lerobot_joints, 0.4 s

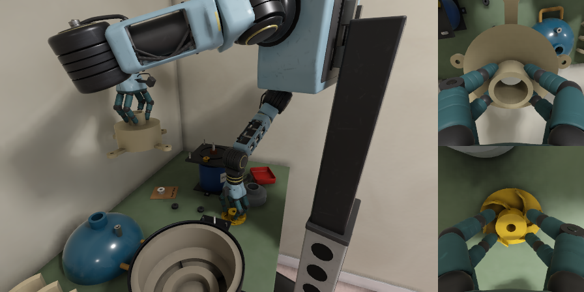R joints 27 -2 -102 63 30 -63 -79, 212 59 28, 0 0 -100, -98 21 0, 38, tips 19 -27 131, 19 27 131, -19 28 131, -19 -28 131. L joints 61 54 -62 106 75 -98 -34, 466 245 397, 0 0 -100, -17 99 0, 30, tips 18 23 130, 19 -23 130, -19 -24 130, -19 24 130. Torso joints 929. Base. Camera -153 628 594, 55 -73 -40, -80 -60 -1
{"right_j1.pos": 26.5, "right_j2.pos": -1.9, "right_j3.pos": -101.7, "right_j4.pos": 63.1, "right_j5.pos": 29.6, "right_j6.pos": -62.7, "right_j7.pos": -79.4, "right_grip.pos": 34, "right_thumb_x.pos": 18.8, "right_thumb_y.pos": -27.2, "right_thumb_z.pos": 131.0, "right_index_x.pos": 18.6, "right_index_y.pos": 27.3, "right_index_z.pos": 131.0, "right_middle_x.pos": -18.6, "right_middle_y.pos": 27.6, "right_middle_z.pos": 131.0, "right_ring_x.pos": -18.6, "right_ring_y.pos": -27.6, "right_ring_z.pos": 130.8, "left_j1.pos": 61.2, "left_j2.pos": 54.1, "left_j3.pos": -61.8, "left_j4.pos": 105.8, "left_j5.pos": 75.1, "left_j6.pos": -98.4, "left_j7.pos": -33.8, "left_grip.pos": 27, "left_thumb_x.pos": 18.3, "left_thumb_y.pos": 23.0, "left_thumb_z.pos": 129.6, "left_index_x.pos": 18.6, "left_index_y.pos": -23.1, "left_index_z.pos": 130.4, "left_middle_x.pos": -18.6, "left_middle_y.pos": -24.1, "left_middle_z.pos": 130.2, "left_ring_x.pos": -18.6, "left_ring_y.pos": 23.9, "left_ring_z.pos": 130.0, "t1.pos": 928.9, "forward.pos": 0.0, "left.pos": 0.0, "turn_left.pos": 0.0}

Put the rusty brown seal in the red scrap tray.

{"right_j1.pos": 31.1, "right_j2.pos": 4.4, "right_j3.pos": -99.3, "right_j4.pos": 82.3, "right_j5.pos": 30.8, "right_j6.pos": -75.0, "right_j7.pos": -75.2, "right_grip.pos": 37, "right_thumb_x.pos": 18.8, "right_thumb_y.pos": -29.2, "right_thumb_z.pos": 131.0, "right_index_x.pos": 18.6, "right_index_y.pos": 29.3, "right_index_z.pos": 131.0, "right_middle_x.pos": -18.6, "right_middle_y.pos": 28.6, "right_middle_z.pos": 131.0, "right_ring_x.pos": -18.6, "right_ring_y.pos": -28.6, "right_ring_z.pos": 130.8, "left_j1.pos": 61.3, "left_j2.pos": 54.1, "left_j3.pos": -61.7, "left_j4.pos": 105.9, "left_j5.pos": 75.2, "left_j6.pos": -98.5, "left_j7.pos": -33.7, "left_grip.pos": 13, "left_thumb_x.pos": 17.5, "left_thumb_y.pos": -2.2, "left_thumb_z.pos": 119.6, "left_index_x.pos": 24.6, "left_index_y.pos": 15.9, "left_index_z.pos": 108.4, "left_middle_x.pos": -13.6, "left_middle_y.pos": 18.9, "left_middle_z.pos": 102.2, "left_ring_x.pos": -12.6, "left_ring_y.pos": -18.1, "left_ring_z.pos": 104.0, "t1.pos": 929.1, "forward.pos": 0.0, "left.pos": 0.0, "turn_left.pos": 0.0}
